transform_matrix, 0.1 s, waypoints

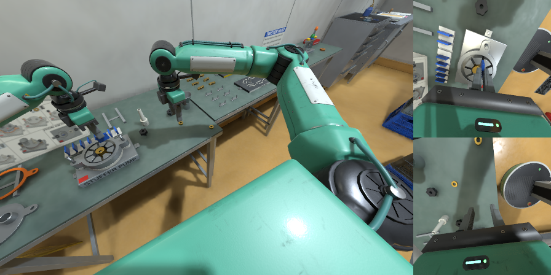R 547 -131 161, 0 0 -100, -99 -14 0, 38. L 596 149 149, 0 0 -100, -95 -31 0, 5. Base. Camera 124 -37 523, 56 -31 -77, -48 -88 0
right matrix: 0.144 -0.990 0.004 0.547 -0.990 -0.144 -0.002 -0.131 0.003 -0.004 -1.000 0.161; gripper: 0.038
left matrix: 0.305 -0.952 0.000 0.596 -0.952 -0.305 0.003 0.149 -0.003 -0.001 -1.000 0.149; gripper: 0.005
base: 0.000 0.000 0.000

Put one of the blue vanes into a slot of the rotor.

right matrix: 0.151 -0.989 0.008 0.547 -0.989 -0.151 -0.007 -0.130 0.008 -0.007 -1.000 0.162
left matrix: 0.210 -0.978 -0.004 0.594 -0.978 -0.210 -0.002 0.151 0.001 0.005 -1.000 0.129; gripper: 0.000
base: -0.001 0.001 0.000
